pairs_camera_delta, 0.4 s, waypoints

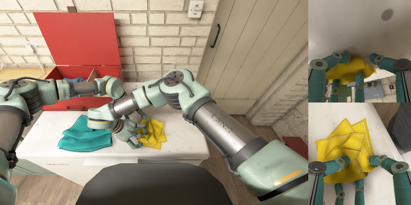R -64 164 622, 50 48 72, -73 68 7, 43, tips 0 -29 147, 25 15 147, -25 15 147. L -63 92 685, 50 68 53, 4 -63 77, 43, tips 0 29 147, 25 -14 146, -26 -15 146. Base. Head 0 48. Camera 601, 0 -66 -75

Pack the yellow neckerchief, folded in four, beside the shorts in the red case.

R: position x=-16 y=-15 z=-26 rotation rx=-0.1 ry=-6.0 rz=+4.2 grip=-1 thumb thumb_x=+0 thumb_y=+0 thumb_z=+0 index index_x=+0 index_y=+0 index_z=+0 middle middle_x=+0 middle_y=+0 middle_z=+0 | L: position x=-15 y=-13 z=-8 grip=-1 thumb thumb_x=+0 thumb_y=+0 thumb_z=+0 index index_x=+0 index_y=+0 index_z=+0 middle middle_x=+0 middle_y=+0 middle_z=+0 | base forward=+0 left=+0 turn_left=+0.0
